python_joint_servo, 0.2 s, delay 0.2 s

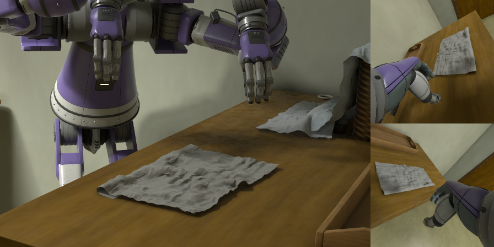R joints 127 32 -76 106 -116 101 -101, 544 -76 1091, 0 0 -100, 98 -19 0, 50, tips 15 15 124, 21 79 126, 4 80 125, -12 79 122. L joints 103 44 -49 94 59 -87 23, 617 216 1053, 3 5 -100, -97 23 -2, 49, tips 15 -15 124, 21 -79 126, 4 -79 125, -12 -79 122. Torso joints 394. Camera 1827 -322 1327, -92 30 -25, 30 95 4
right.servo_j([2.218, 0.555, -1.320, 1.854, -2.019, 1.766, -1.770])
right.gripper.move(0.050)
right.move_thumb(0.015, 0.015, 0.124)
right.move_index(0.021, 0.079, 0.126)
right.move_middle(0.004, 0.080, 0.125)
right.move_ring(-0.012, 0.079, 0.122)
left.servo_j([1.795, 0.770, -0.849, 1.640, 1.030, -1.520, 0.403])
left.gripper.move(0.049)
left.move_thumb(0.015, -0.015, 0.124)
left.move_index(0.021, -0.079, 0.126)
left.move_middle(0.004, -0.079, 0.125)
left.move_ring(-0.012, -0.079, 0.122)
torso.move(0.394)

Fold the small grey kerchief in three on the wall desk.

right.servo_j([2.186, 0.262, -1.413, 1.538, -2.130, 1.754, -1.641])
right.gripper.move(0.037)
right.move_thumb(0.016, 0.026, 0.124)
right.move_index(0.021, 0.071, 0.125)
right.move_middle(0.004, 0.076, 0.125)
right.move_ring(-0.012, 0.076, 0.122)
left.servo_j([1.829, 0.612, -0.883, 1.293, 1.036, -1.345, 0.040])
left.gripper.move(0.034)
left.move_thumb(0.016, -0.030, 0.123)
left.move_index(0.021, -0.070, 0.125)
left.move_middle(0.004, -0.075, 0.125)
left.move_ring(-0.012, -0.076, 0.122)
